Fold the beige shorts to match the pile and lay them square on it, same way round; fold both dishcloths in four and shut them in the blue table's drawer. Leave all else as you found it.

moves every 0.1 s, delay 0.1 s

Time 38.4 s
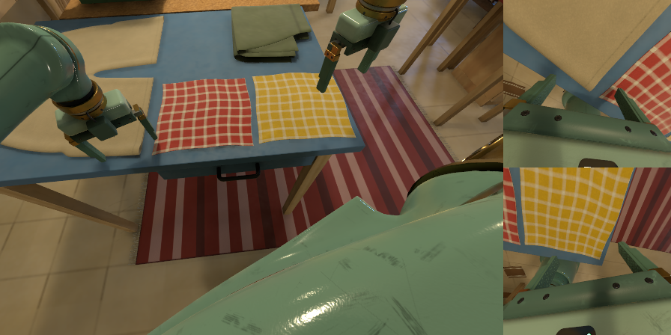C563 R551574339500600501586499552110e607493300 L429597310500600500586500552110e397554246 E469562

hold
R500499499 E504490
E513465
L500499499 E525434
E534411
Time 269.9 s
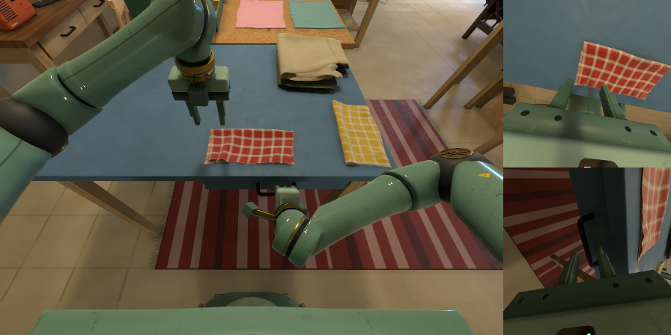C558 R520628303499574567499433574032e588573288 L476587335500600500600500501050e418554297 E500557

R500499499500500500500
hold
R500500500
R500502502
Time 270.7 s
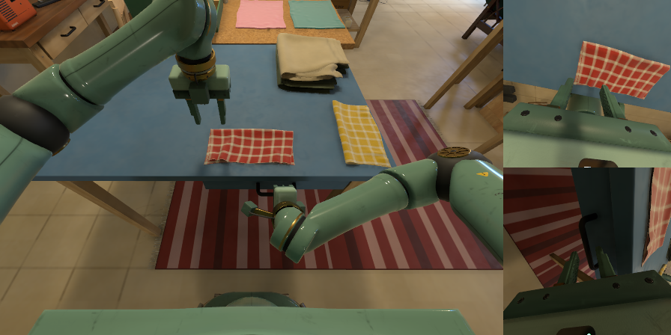C558 R520631306499574567499433574032e588573288 L476587335500600500600500501050e418554297 E500557

R500510510
R500508508
R500506505 L500500499
hold
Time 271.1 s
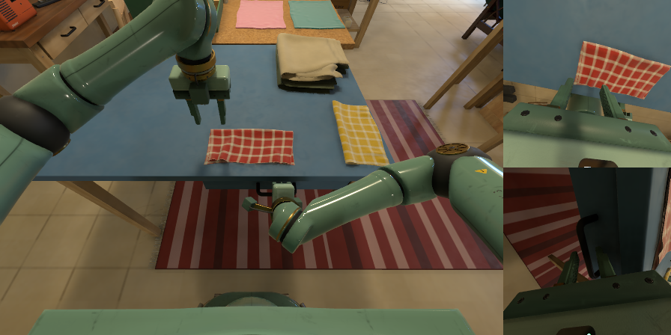C558 R520636310499574567499433574032e587572289 L476587335500600500600500501050e418554297 E500557

hold
hold
hold
R500500500500500500493
hold
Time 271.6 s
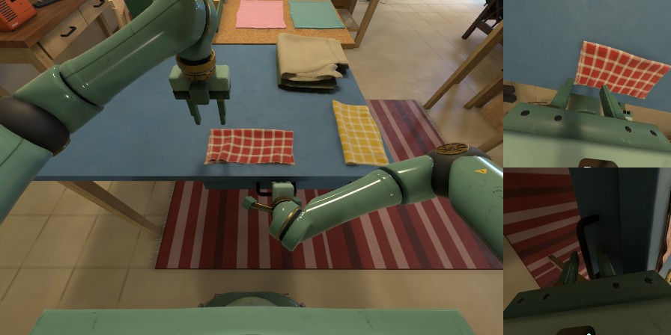C558 R520636310499574567499433574025e587572289 L476587335500600500600500501050e418554297 E500557

R500499500500500500493
hold
R500499499500500500493
hold
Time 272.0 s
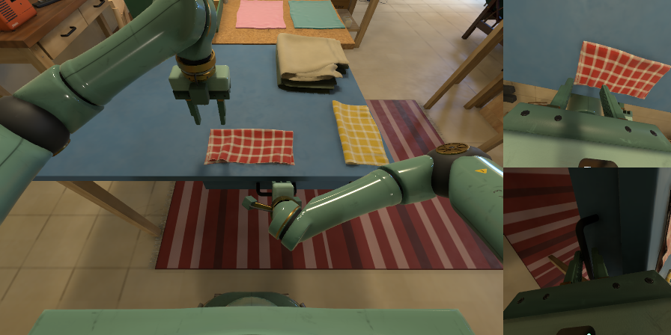C558 R520636310499575567499433575012e587572289 L476587335500600500600500501050e418554297 E500557

R500499500500500500496
hold
R500499500501500500496
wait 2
R500499500500500500500
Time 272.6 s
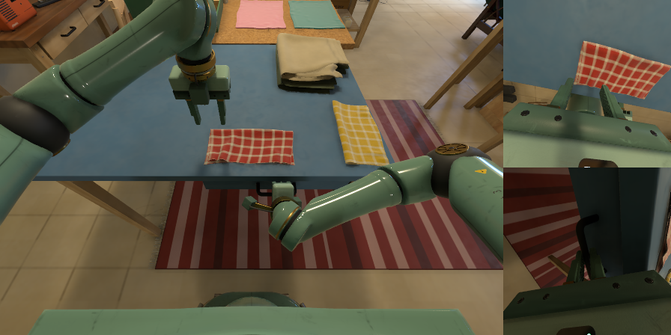C558 R520636310499574567499433574012e587572289 L476587335500600500600500501050e418554297 E500557

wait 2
B496500500
B486500500
B472500500
B458500499
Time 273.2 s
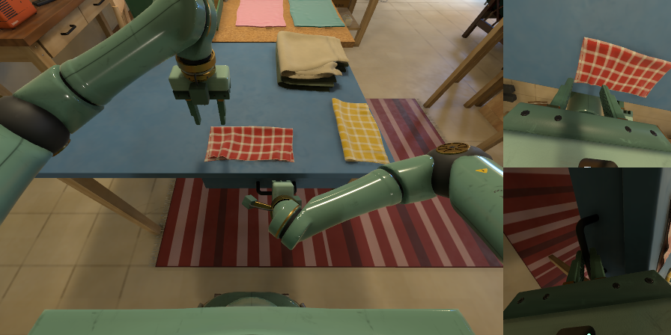C558 R520636310499574567499433574012e587571290 L476587335500600500600500501050e418554297 E500557

B449500499
B445499500
B445499499
R501499497 B449500499
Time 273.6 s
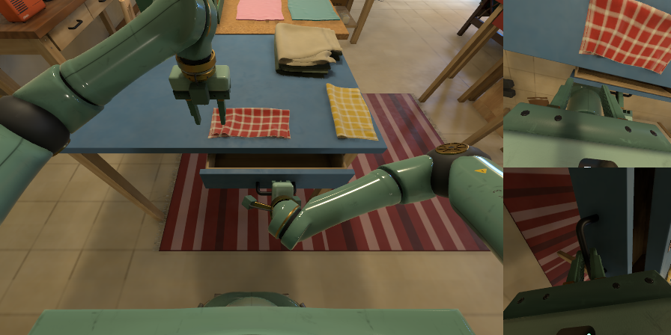C558 R520636311499574567499433574012e587572292 L476587335500600500600500501050e418554300 E500557

B457500499
B470500500
B485500500
hold
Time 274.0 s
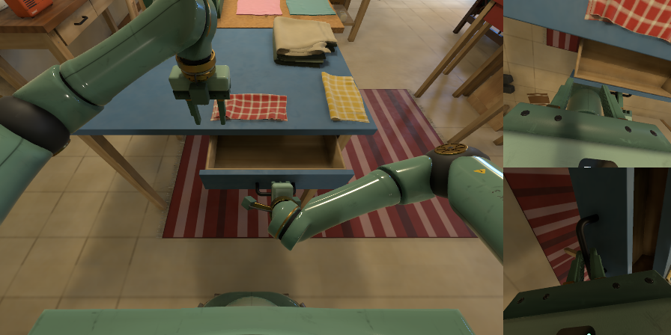C557 R520636311499574567499433574012e587572290 L476587335500600500600500501050e418554297 E500557

hold
hold
hold
hold
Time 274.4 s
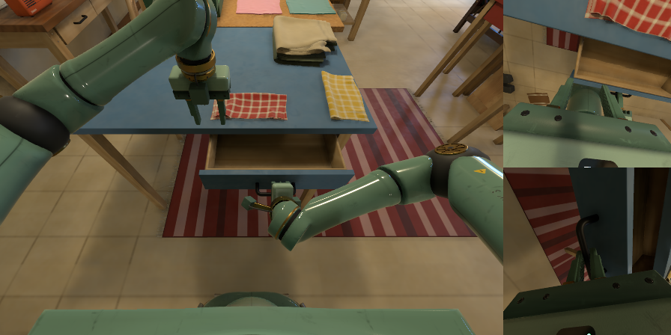C558 R520636310499574567499433574012e587572289 L476587335500600500600500501050e418554297 E500557

R500500500500500500500
B494500500
B480500500
B467500500
B461500500
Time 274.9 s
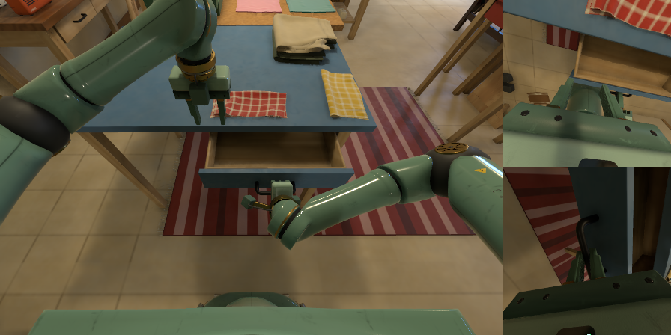C558 R519636311499574567499433574012e587571286 L476588335500600500600500501050e418554293 E500557

B464500500
B477500500
hold
hold
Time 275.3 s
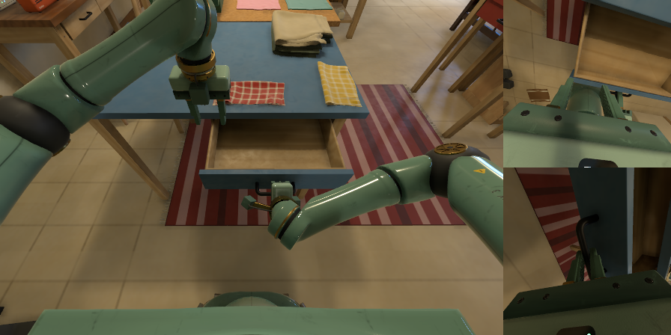C557 R519636311499574567499433574012e587572290 L476587335500600500600500501050e418554297 E500557

hold
hold
hold
hold
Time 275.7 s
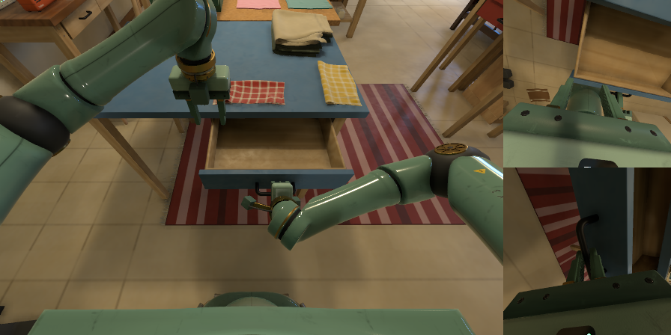C558 R519636311499574567499433574012e587572290 L476587335500600500600500501050e418554297 E500557

R500500500500500500522
hold
hold
hold
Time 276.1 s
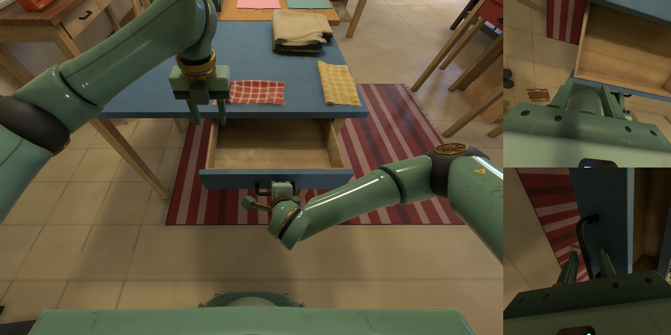C558 R519636311499574567499433574034e587572289 L476587335500600500600500501050e418554297 E500557

hold
hold
R500495491
R500489484
R501481487496500500500
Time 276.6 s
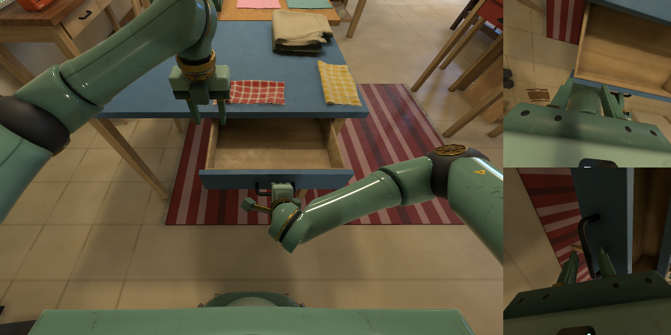C558 R519634307498574567499433574034e587573289 L476587335500600500600500501050e418554297 E500557

R502474493492501500500
R505470499488501500500e509475508
R507467502486501500500
R510465505485502500500
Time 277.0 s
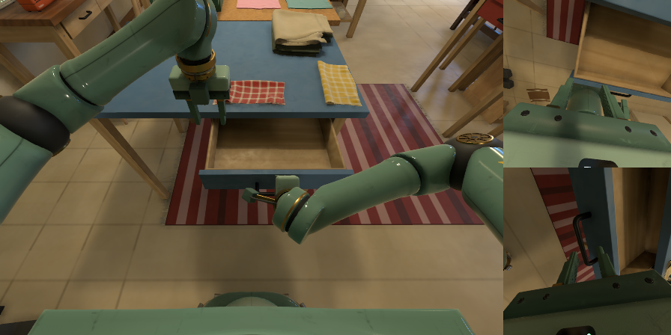C558 R521621306499584554500446584034e592563291 L476587335500600500600500501050e418554297 E500557

R513464507484502499500
R517466510484501500500
R520471515485501500500
R523475521487502500500
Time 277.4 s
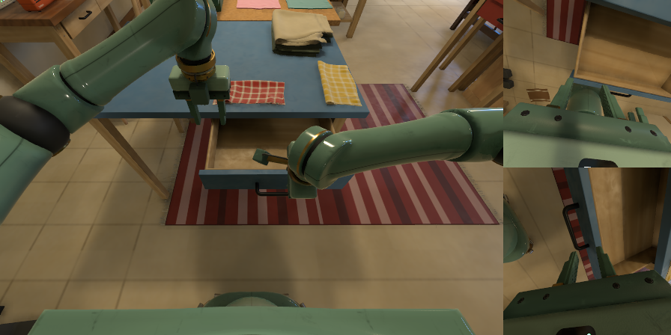C558 R529607310500595533502467594034e600549291 L476587335500600500600500501050e418554297 E500557

R526479525489502501500
R527482527491501501500
R528483528492501500500
R528484528493501500500
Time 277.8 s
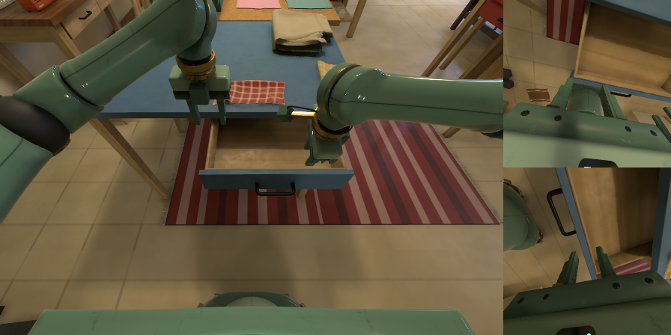C558 R540599322500598518504482598034e608543287 L476587335500600500600500501050e418554297 E500557

R528486528494501500500
R529486529494501500500
R528486529494500500500
R528487529494500499500
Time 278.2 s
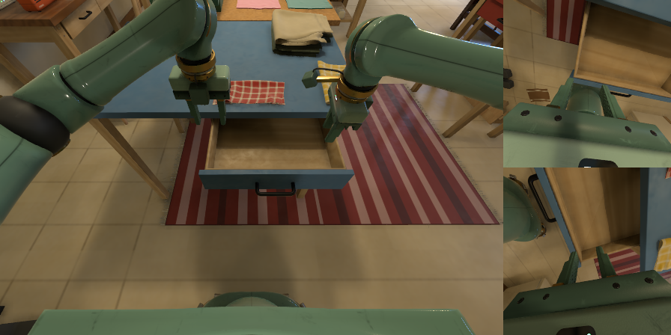C558 R553593335499600507504493600034e610540286 L476587335500600500600500501050e418554297 E500557

R527487528495501499500
R522489522496501500500
R516492515497501500500
R508496508
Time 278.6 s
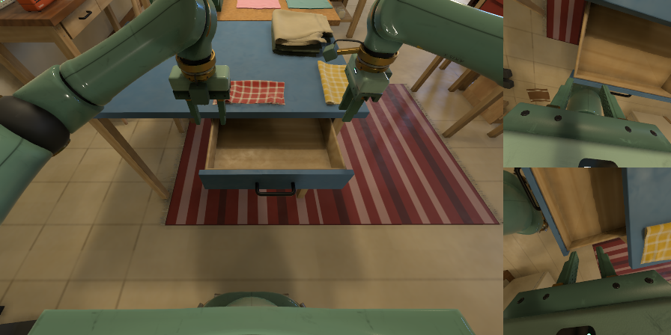C558 R563588345499600500506500600034e607537288 L476587335500600500600500501050e418554297 E500557

hold
hold
hold
hold
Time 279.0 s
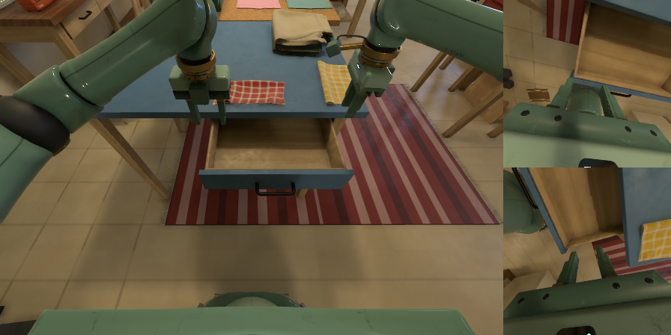C558 R564588346500600500506500600034e607537288 L476587335500600500600500501050e418554297 E500557

hold
B502499500
B505498500
R501500500 B507497500
B508497500
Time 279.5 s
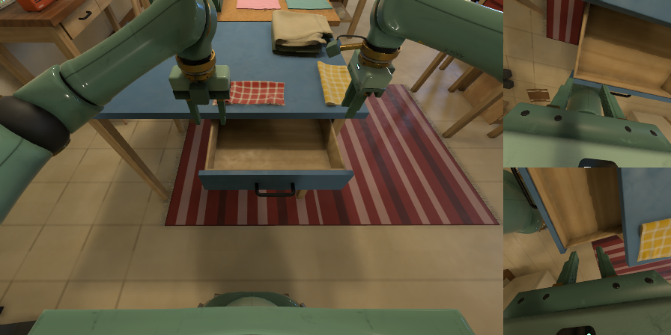C558 R564588346500600500506500600034e607537289 L476587335500600500600500501050e418554297 E500557

B510496501
B511495501
B513495500
B515494500
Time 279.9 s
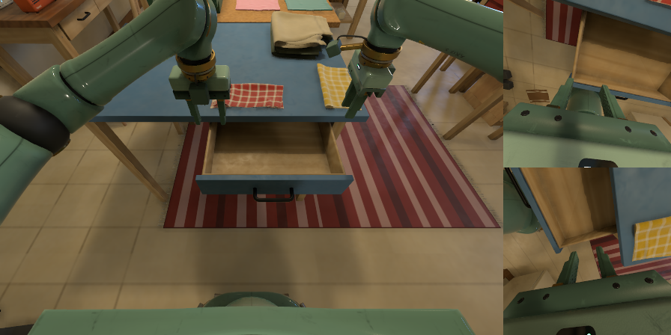C558 R564588346500600500506500600034e608537289 L476587335500600500600500501050e419554298 E500557

B516494501
B517494501
B518493500
B518492500
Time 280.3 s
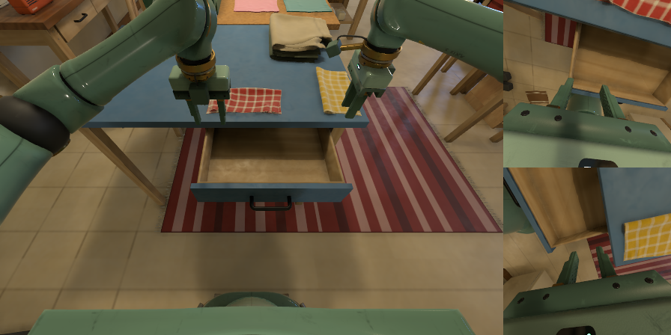C558 R564588346500600500506500600034e608537289 L476587335500600500600500501050e419554298 E500557

B519492501
B520492501
B520492501
B521492501
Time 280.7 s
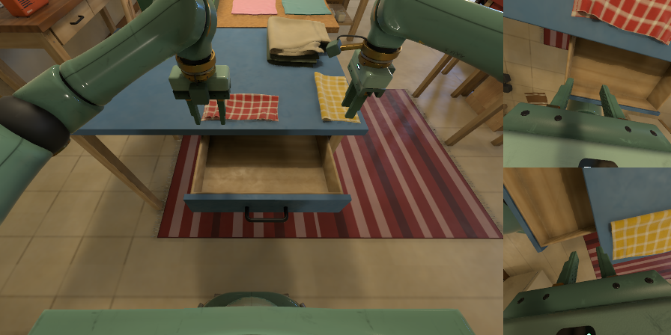C558 R564588346500600500506500600034e608537289 L476587335500600500600500501050e419554298 E500557

B521492500
B520492500
B519492501
B519492501
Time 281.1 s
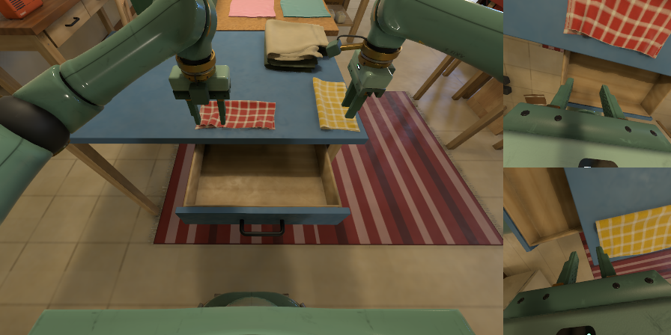C558 R564588346500600500506500600034e608537289 L476587335500600500600500501050e419554297 E500557

B519493501
B518493501
B517493500
B515494500
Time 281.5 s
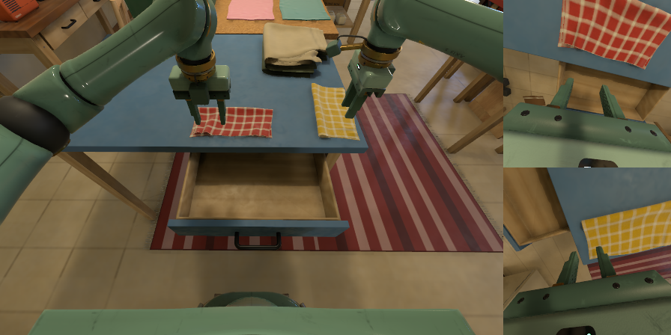C558 R564588346500600500506500600034e608537289 L476587335500600500600500501050e419554297 E500557

B514495500
B513495501
B511495501
B509496500
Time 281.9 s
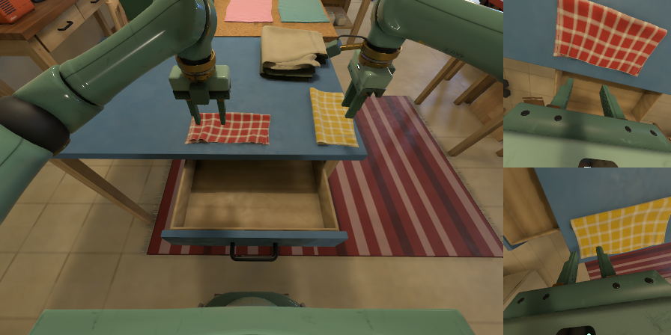C558 R564588346500600500506500600034e608537288 L476587335500600500600500501050e419554297 E500557

B507497500
B506498500
B504499500
B502499500
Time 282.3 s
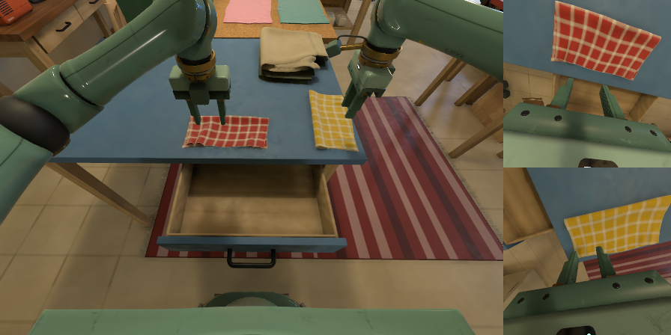C558 R564588346500600500506500600034e607537288 L476587335500600500600500501050e418554297 E500557

hold
hold
hold
L502504504
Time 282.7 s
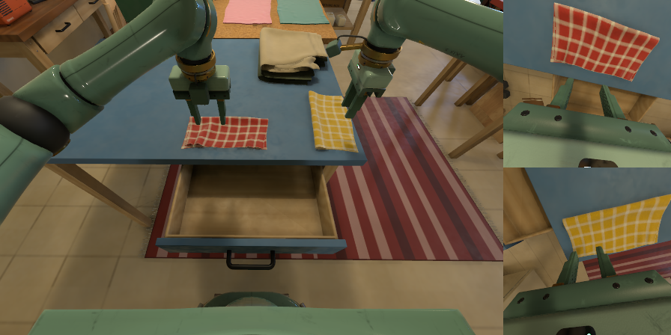C558 R564588346500600500506500600034e607537288 L476587335500600500600500501050e418554297 E500557

L505510509500501500500
L507516515
L508520520500501500500
L508522521501502500500
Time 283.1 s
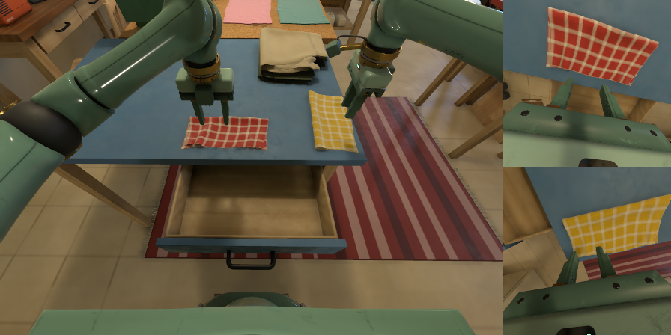C558 R564588346500600500506500600034e607537288 L478593340500600499600500500050e425559297 E500557

L509524519501502500500
L507526515501502500500e521519496
L505527511e517519494
L503524507501501500500
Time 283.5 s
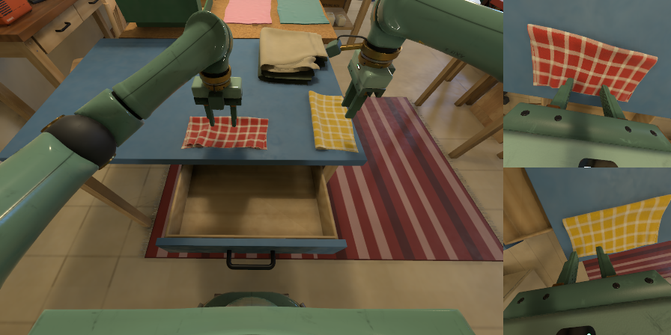C558 R564588346500600500506500600034e607537288 L481604348500600499600500497050e435566296 E500557

L501517504
L500509501
hold
hold
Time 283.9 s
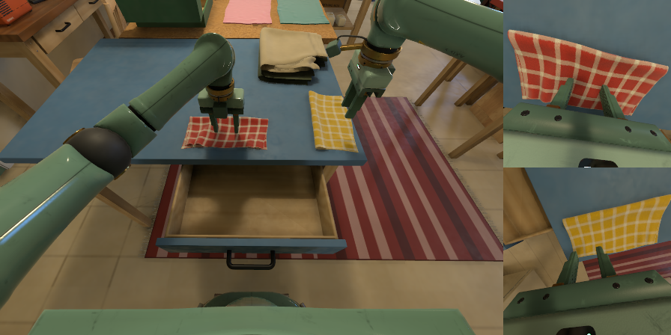C558 R564588346500600500506500600034e607537288 L482611349500600499600500496050e436568295 E500557

hold
L500501500
L500503500
L500504499
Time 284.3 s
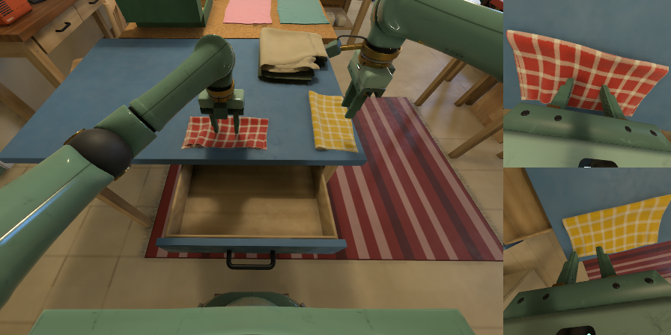C558 R564588346500600500506500600034e607537288 L482611350500600500600500496050e436569295 E500557

L500504499
L500503499501501500500
hold
L500500499500500500500
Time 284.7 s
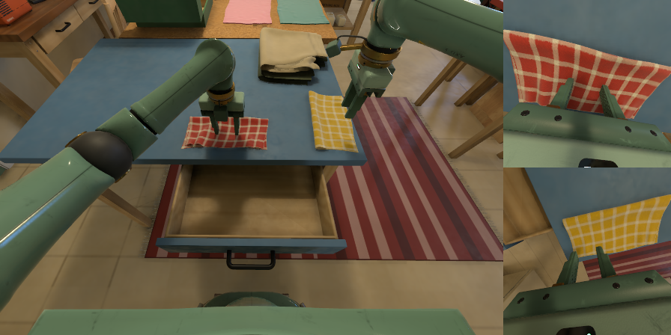C558 R564588346500600500506500600034e607537288 L482613350500600501600500495050e436570294 E500557

hold
hold
L500501500
L500502500
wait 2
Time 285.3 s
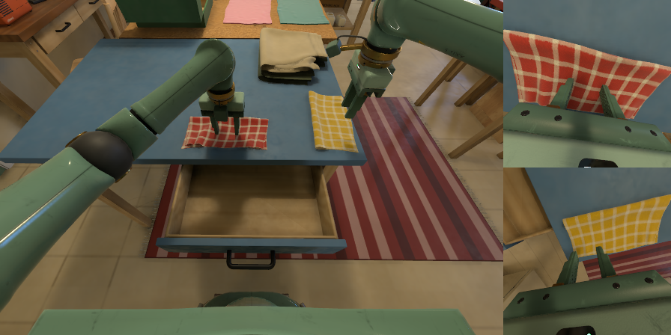C558 R564588346500600500506500600034e607537288 L482613350500600500600500496050e436570295 E500557

L500502499500500500497
L500502499500500500508
L500502500500500500497
hold
L500502499500500500497
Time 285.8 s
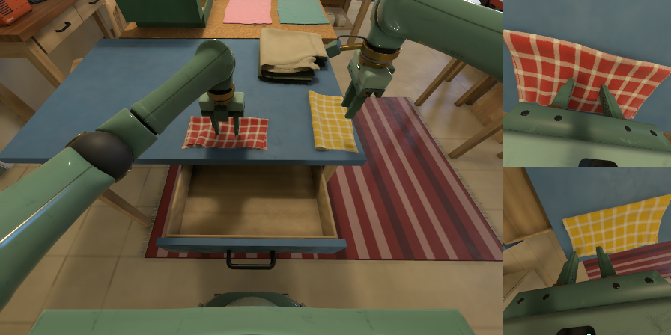C558 R564588346500600500506500600034e607537288 L482613350500600500600500496044e436570295 E500557

hold
L499502499500500500497
hold
L500502500500500500497
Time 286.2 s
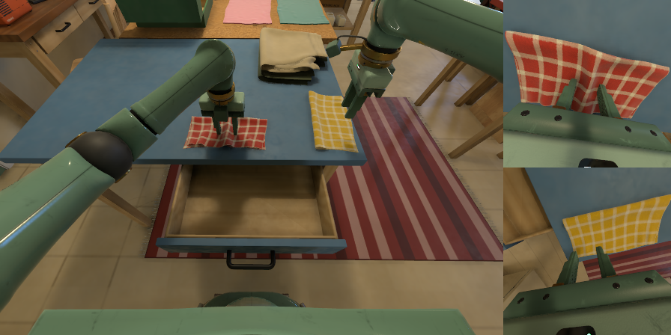C558 R564588346500600500506500600034e607537288 L482613350500600501600500496039e436570294 E500557

hold
L499502499500500500497
hold
L500502500499500500497
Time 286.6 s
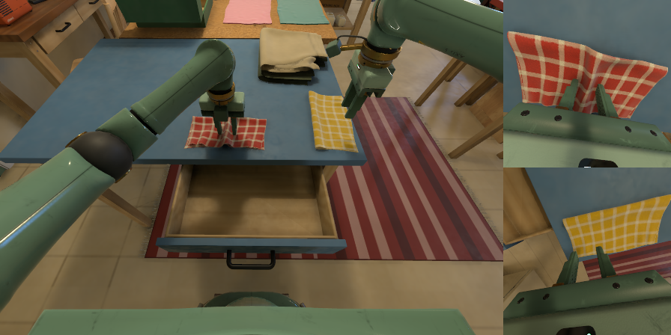C558 R564588346500600500506500600034e607537288 L482613350500600501600500495033e436570294 E500557

hold
L500502499500500500497
hold
L499502499500500500497
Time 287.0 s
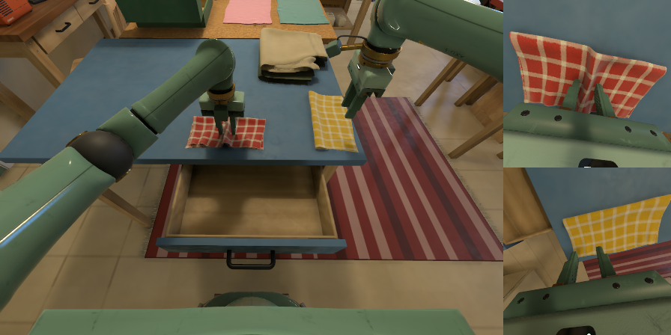C558 R564588346500600500506500600034e607537288 L482613350500600500600500495028e436570295 E500557

hold
L500502499500500500497
hold
L499502499500500500497
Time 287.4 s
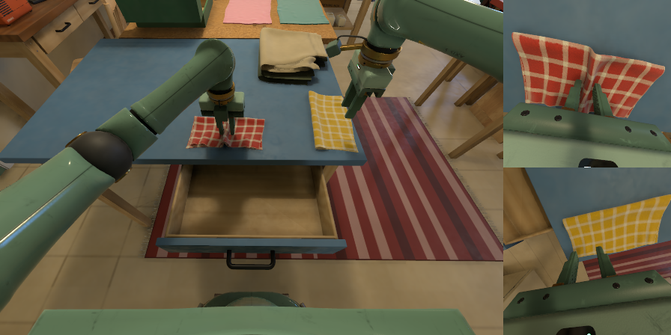C558 R564588346500600500506500600034e607537288 L482613350500600500600500495022e436570295 E500557

hold
L500502500500500500497
hold
L499502499500499500497
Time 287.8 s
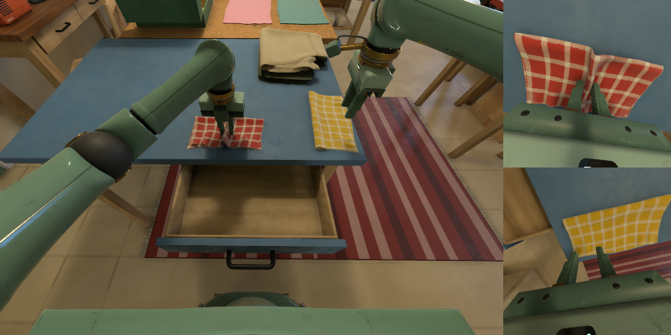C558 R564588346500600500506500600034e607537288 L482613350500600500600500495017e436570295 E500557

hold
L500502499500500500497
hold
L500502500499500500497
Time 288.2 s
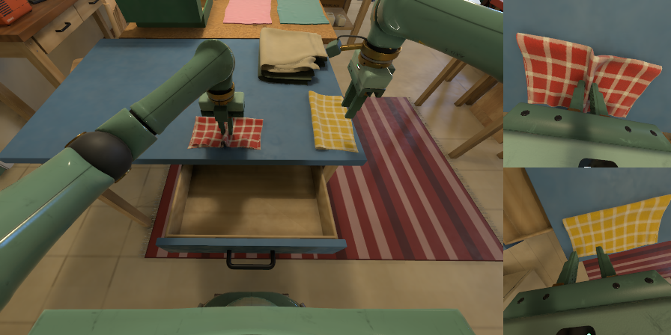C558 R564588346500600500506500600034e607537288 L482613350500600501600500496012e436570294 E500557

hold
hold
L499502499
hold
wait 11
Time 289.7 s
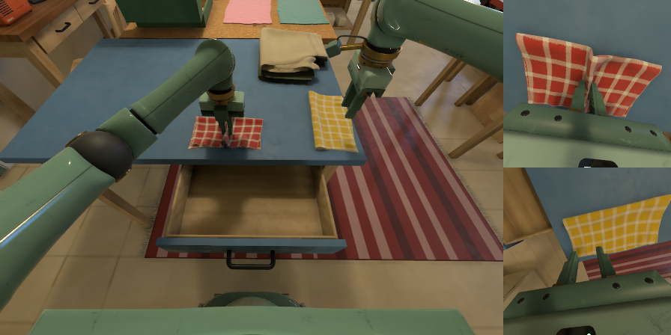C558 R564588346500600500506500600034e607537288 L482613350501600500600499496010e436570295 E500557

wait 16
L499502500500500501496
hold
hold
L500502499500500500497
hold
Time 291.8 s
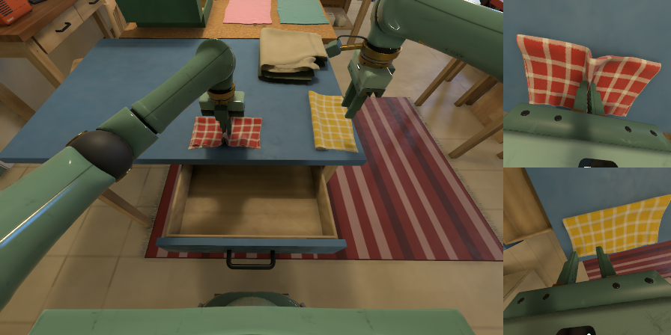C558 R564588346500600500506500600034e607537288 L482613350500600500600500496004e437569295 E500557

hold
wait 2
L499497499
L499491499
L500484499
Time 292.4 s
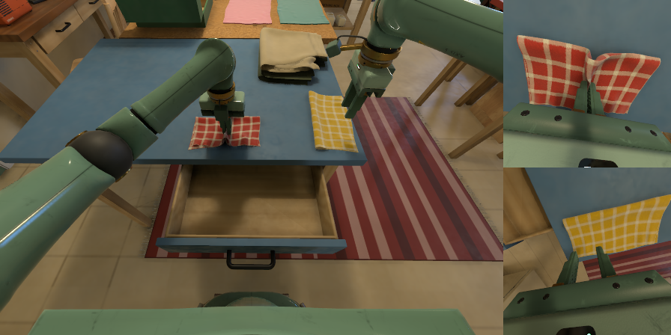C558 R564588346500600500506500600034e607537288 L482612350500600500600500496003e436569295 E500557

L500478499
L500476500
L499477500
L499477499
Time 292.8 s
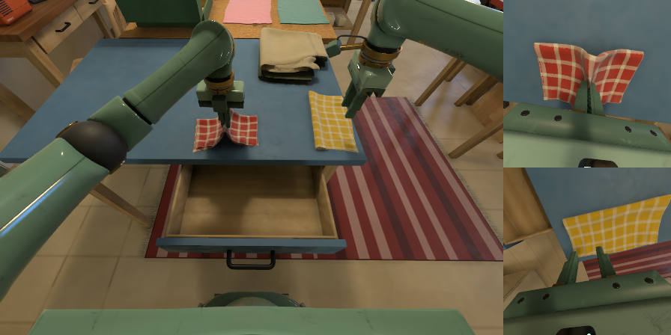C558 R564588346500600500506500600034e607537288 L482602350500600500600500496003e435563297 E500557

L499476499500499500500
L499476498
L498477497500499500500
L496477497
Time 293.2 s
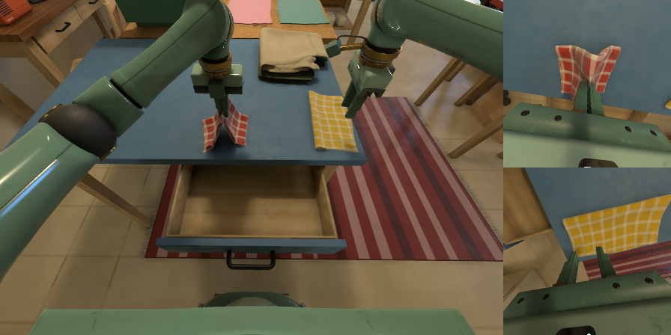C558 R564588346500600500506500600034e607537288 L482592349500600501600500497003e433556299 E500557

L496477497499499500500
L497482496
L497488497500499500500
L498493498
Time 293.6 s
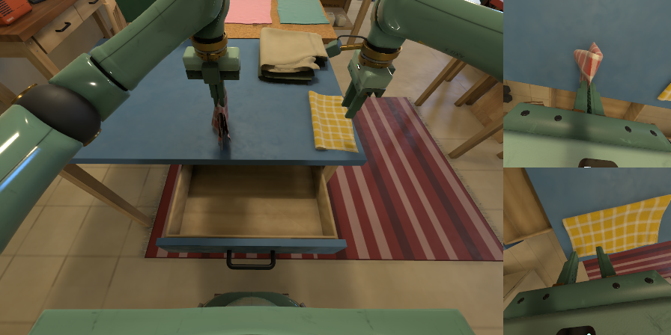C558 R564588346500600500506500600034e607537288 L480584348500600500600500498003e430550300 E500557

hold
hold
hold
hold
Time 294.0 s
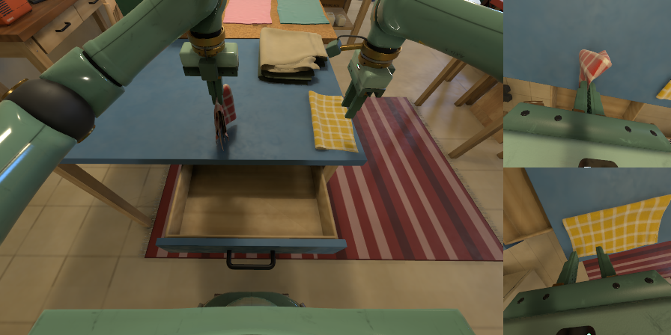C558 R564588346500600500506500600034e607537288 L480583348500600500600500499003e430550300 E500557

hold
hold
hold
hold
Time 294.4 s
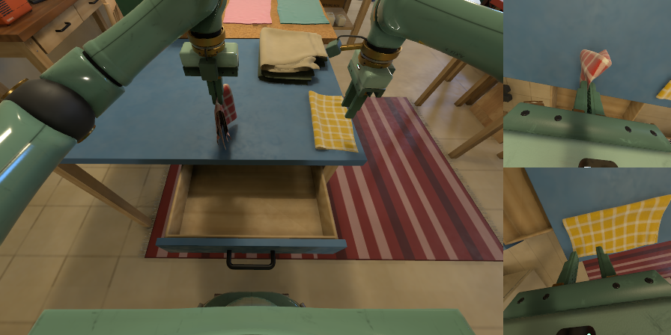C558 R564588346500600500506500600034e607537288 L480583348500600500600500499003e430550300 E500557

hold
hold
hold
hold
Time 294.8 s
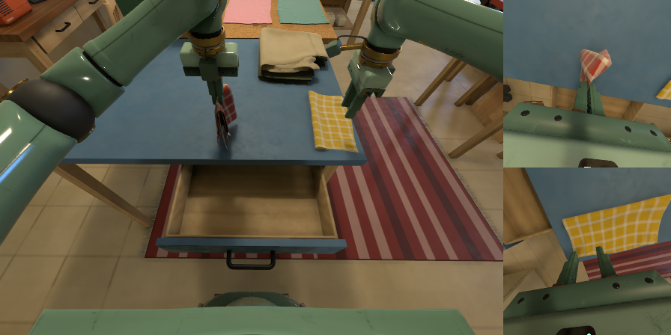C558 R564588346500600500506500600034e607537288 L480583348500600500600500499003e430550300 E500557

hold
hold
hold
hold
